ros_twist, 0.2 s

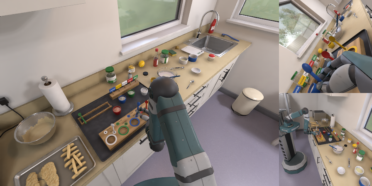R 541 163 87, 62 78 5, 78 -60 -18, 4, tips 16 37 125, 25 56 126, 6 55 126. Base. Head -2 44. Camera 22 171 752, 71 -2 -70, -3 -100 0

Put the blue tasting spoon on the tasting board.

twist: {linear: {x: -0.007, y: 0.015, z: -0.014}, angular: {x: -0.38, y: -0.25, z: 0.05}}
gripper: {position: 0.000}
thumb: {thumb_x: 0.000, thumb_y: 0.000, thumb_z: 0.000}
index: {index_x: 0.000, index_y: 0.000, index_z: 0.000}
middle: {middle_x: 0.000, middle_y: 0.000, middle_z: 0.000}
cmd_vel: {linear: {x: 0.000, y: 0.000}, angular: {z: 0.00}}
head: {pan: 0.00, tilt: 0.00}
